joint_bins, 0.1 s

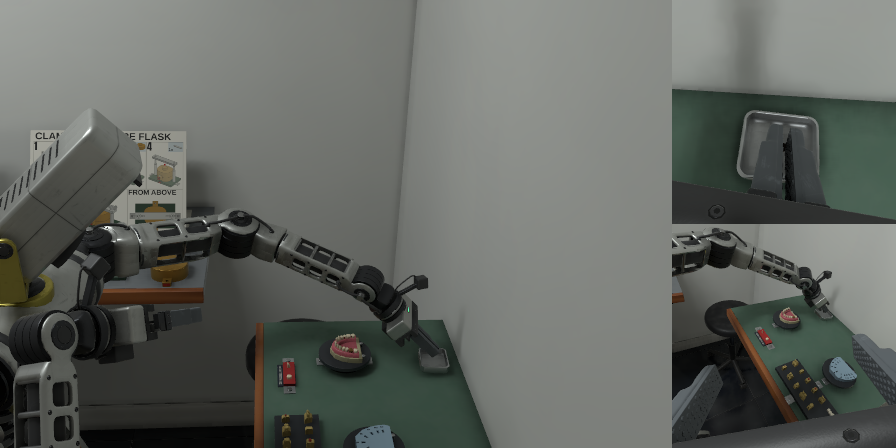R joints 67 40 -12 140 -82 83 2, 296 -68 366, 36 85 -39, 90 -20 38, 110. L joints 86 43 -106 52 -96 30 21, 704 401 40, 71 4 -70, 5 -100 0, 5. Torso joints 381. Camera 647 -926 975, -11 89 -44, 99 14 4

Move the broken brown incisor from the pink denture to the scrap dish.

128 128 128 128 128 128 128 255 125 124 131 120 133 127 121 1 128
